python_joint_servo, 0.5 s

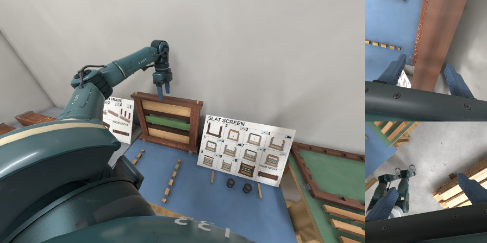R joints -3 119 27 91 -58 110 -166, 349 -443 544, 0 0 -100, 0 -100 0, 110. L joints 97 68 -81 69 -93 105 -65, 474 524 366, 0 0 -100, 91 41 0, 72. Torso joints 445. Base. Head 42 38. Camera 94 57 646, 59 53 -61, 67 -75 0
right.servo_j([-0.044, 2.083, 0.463, 1.582, -1.017, 1.922, -2.895])
right.gripper.move(0.110)
left.servo_j([1.685, 1.189, -1.419, 1.212, -1.626, 1.825, -1.133])
left.gripper.move(0.072)
torso.move(0.445)
base.move(0.000, 0.000, 0.000)
head.move(0.728, 0.660)

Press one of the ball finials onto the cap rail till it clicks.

right.servo_j([-0.046, 2.084, 0.463, 1.581, -1.016, 1.921, -2.896])
left.servo_j([1.661, 1.389, -1.375, 1.702, -1.516, 1.853, -0.828])
left.gripper.move(0.056)
head.move(0.726, 0.660)
